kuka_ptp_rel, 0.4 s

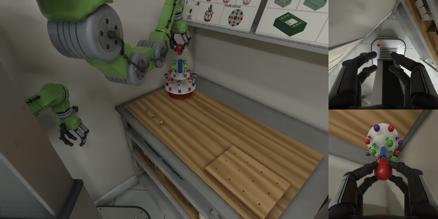R joints 19 41 30 57 117 151 30, 653 -402 293, 23 -9 -97, 38 93 0, 21, tips 19 -18 146, 18 19 146, -18 19 146, -18 -19 146. L joints -39 -54 53 102 44 -126 173, 242 70 25, 0 0 -100, 0 -100 0, 29, tips 18 23 147, 18 -22 146, -18 -22 146, -18 23 146. Torso joints 737. Base. Camera -320 -386 619, 80 7 -60, 5 -100 -6

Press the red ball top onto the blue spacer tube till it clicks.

R: PTP_REL {A1 -0.14, A2 0.48, A3 -2.01, A4 0.58, A5 1.77, A6 -2.29, A7 1.76}
R: GRIP(6.0)
R: SET_thumb({thumb_x 0.2, thumb_y -1.7, thumb_z 1.7})
R: SET_index({index_x 0.0, index_y 3.2, index_z 0.9})
R: SET_middle({middle_x 0.0, middle_y 3.0, middle_z 1.1})
R: SET_ring({ring_x 0.0, ring_y -2.2, ring_z 0.9})
L: PTP_REL {A1 0.06, A2 0.04, A3 -0.03, A4 -0.03, A5 0.00, A6 0.02, A7 -0.07}
L: GRIP(29.3)
